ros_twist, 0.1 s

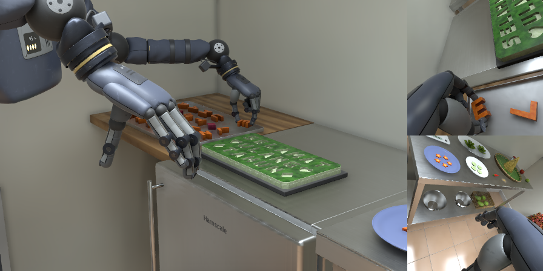R 473 -386 252, 0 0 -100, 100 0 0, 96, tips 15 -12 123, 21 106 124, 4 106 125, -13 107 122, -28 104 102. L 462 586 35, 0 0 -100, -93 36 0, 20, tips 15 -22 124, 15 -70 126, 6 -44 74, -10 -40 66, -22 -39 59. Base. Camera 696 -1068 510, -20 93 -30, 98 21 -2

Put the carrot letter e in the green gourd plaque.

right_twist: {linear: {x: 0.000, y: 0.000, z: 0.000}, angular: {x: 0.00, y: 0.00, z: 0.00}}
right_gripper: {position: 0.096}
right_thumb: {thumb_x: 0.000, thumb_y: 0.000, thumb_z: 0.000}
right_index: {index_x: 0.000, index_y: 0.000, index_z: 0.000}
right_middle: {middle_x: 0.000, middle_y: 0.000, middle_z: 0.000}
right_ring: {ring_x: 0.000, ring_y: 0.000, ring_z: 0.000}
right_little: {little_x: 0.000, little_y: 0.000, little_z: 0.000}
left_twist: {linear: {x: 0.014, y: -0.046, z: 0.064}, angular: {x: 0.00, y: 0.00, z: 0.59}}
left_gripper: {position: 0.004}
left_thumb: {thumb_x: 0.003, thumb_y: -0.020, thumb_z: 0.000}
left_index: {index_x: 0.001, index_y: 0.015, index_z: 0.000}
left_middle: {middle_x: 0.000, middle_y: 0.000, middle_z: 0.000}
left_ring: {ring_x: 0.000, ring_y: 0.000, ring_z: 0.000}
left_little: {little_x: 0.000, little_y: 0.000, little_z: 0.000}
cmd_vel: {linear: {x: 0.000, y: 0.000}, angular: {z: 0.00}}
